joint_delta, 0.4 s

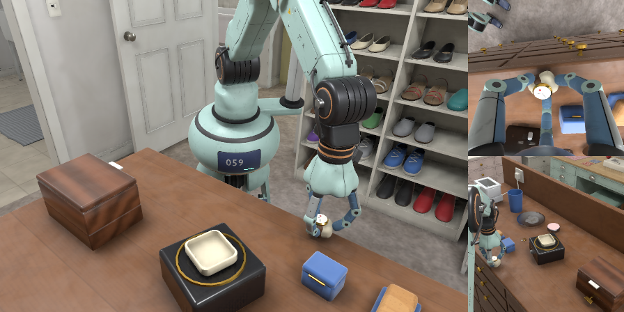R joints -10 32 85 -2 54 2, 540 100 954, 1 0 -100, 99 16 1, 39, tips 0 -29 146, 21 12 145, -24 15 146. Torso joints 268. Camera 1023 -135 1401, -86 10 -51, 12 99 0

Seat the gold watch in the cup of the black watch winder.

R536479432502593553485t500511496i491495496m512486493
